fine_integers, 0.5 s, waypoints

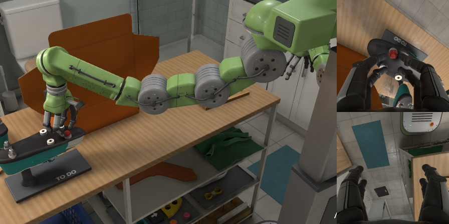R 416 -342 113, 0 0 -100, 0 100 0, 126, tips 18 -74 147, 18 74 147, -18 74 147, -18 -74 147. L 390 725 194, 6 4 -100, -61 79 0, 24, tips 18 20 146, 18 -20 147, -18 -20 147, -18 20 147. Base. Camera -639 887 982, 71 -38 -59, -47 -88 1
41575,-34238,11333,-2,-31398,13,12610,1842,-7383,14668,1842,7365,14673,-1842,7365,14673,-1842,-7364,14674,38951,72514,19416,-9886,29115,336,2366,1835,1971,14617,1842,-1994,14652,-1842,-1963,14666,-1842,1995,14671,0,0,0

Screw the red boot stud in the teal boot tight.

41576,-34257,11326,-1,-31409,-4,12610,1842,-7381,14668,1842,7362,14675,-1842,7362,14675,-1842,-7362,14675,37167,73127,19378,-24371,19132,822,2347,1835,1980,14616,1842,-1967,14646,-1842,-1932,14669,-1842,1932,14610,-13,13,0
